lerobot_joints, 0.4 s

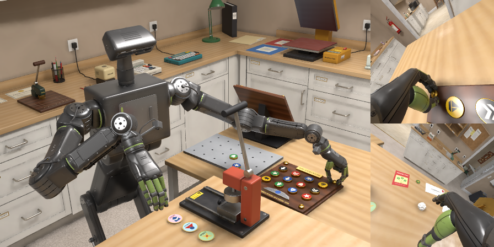R joints 71 43 -44 113 -125 103 -131, 505 -203 1114, 0 0 -100, 100 0 0, 96, tips 15 -12 123, 21 106 124, 4 106 125, -13 107 122, -28 104 102. L joints 38 50 -10 43 41 -52 9, 523 664 836, 0 -2 -100, -80 -59 1, 14, tips 15 -31 124, 24 -59 125, 6 -60 125, -10 -42 56, -22 -41 51. Torso joints 452. Base. Camera 1467 -764 1822, -75 53 -40, 59 80 -4
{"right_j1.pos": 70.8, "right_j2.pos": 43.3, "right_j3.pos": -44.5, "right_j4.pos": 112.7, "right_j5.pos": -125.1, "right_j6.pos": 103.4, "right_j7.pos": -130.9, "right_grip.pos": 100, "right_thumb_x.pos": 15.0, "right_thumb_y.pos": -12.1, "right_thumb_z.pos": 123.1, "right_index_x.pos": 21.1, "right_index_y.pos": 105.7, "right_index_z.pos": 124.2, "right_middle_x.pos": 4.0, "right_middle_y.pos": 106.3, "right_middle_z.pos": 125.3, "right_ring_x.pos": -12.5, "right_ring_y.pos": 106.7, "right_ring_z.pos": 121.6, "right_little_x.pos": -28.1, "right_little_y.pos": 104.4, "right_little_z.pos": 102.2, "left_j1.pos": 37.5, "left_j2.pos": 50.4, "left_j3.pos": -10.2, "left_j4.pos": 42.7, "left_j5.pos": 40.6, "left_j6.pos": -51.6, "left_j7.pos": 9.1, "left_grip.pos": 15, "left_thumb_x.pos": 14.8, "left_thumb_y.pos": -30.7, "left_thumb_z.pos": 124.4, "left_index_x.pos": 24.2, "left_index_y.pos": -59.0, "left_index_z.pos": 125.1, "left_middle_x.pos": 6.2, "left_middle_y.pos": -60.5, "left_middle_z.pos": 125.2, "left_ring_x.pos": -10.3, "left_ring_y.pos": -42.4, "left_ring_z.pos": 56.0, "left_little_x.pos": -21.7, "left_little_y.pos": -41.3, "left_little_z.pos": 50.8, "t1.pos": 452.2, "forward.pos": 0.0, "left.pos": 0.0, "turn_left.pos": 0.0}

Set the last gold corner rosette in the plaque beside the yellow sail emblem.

{"right_j1.pos": 70.8, "right_j2.pos": 43.3, "right_j3.pos": -44.5, "right_j4.pos": 112.7, "right_j5.pos": -125.1, "right_j6.pos": 103.4, "right_j7.pos": -130.9, "right_grip.pos": 100, "right_thumb_x.pos": 14.9, "right_thumb_y.pos": -12.0, "right_thumb_z.pos": 123.1, "right_index_x.pos": 21.1, "right_index_y.pos": 105.6, "right_index_z.pos": 124.3, "right_middle_x.pos": 3.9, "right_middle_y.pos": 106.3, "right_middle_z.pos": 125.3, "right_ring_x.pos": -12.6, "right_ring_y.pos": 106.7, "right_ring_z.pos": 121.6, "right_little_x.pos": -28.2, "right_little_y.pos": 104.3, "right_little_z.pos": 102.2, "left_j1.pos": 37.5, "left_j2.pos": 50.4, "left_j3.pos": -10.2, "left_j4.pos": 42.7, "left_j5.pos": 40.6, "left_j6.pos": -51.6, "left_j7.pos": 9.1, "left_grip.pos": 31, "left_thumb_x.pos": 14.7, "left_thumb_y.pos": -21.9, "left_thumb_z.pos": 124.5, "left_index_x.pos": 24.5, "left_index_y.pos": -69.8, "left_index_z.pos": 125.3, "left_middle_x.pos": 6.2, "left_middle_y.pos": -70.3, "left_middle_z.pos": 125.4, "left_ring_x.pos": -10.3, "left_ring_y.pos": -41.4, "left_ring_z.pos": 58.0, "left_little_x.pos": -20.9, "left_little_y.pos": -40.5, "left_little_z.pos": 51.3, "t1.pos": 452.2, "forward.pos": 0.0, "left.pos": 0.0, "turn_left.pos": 0.0}
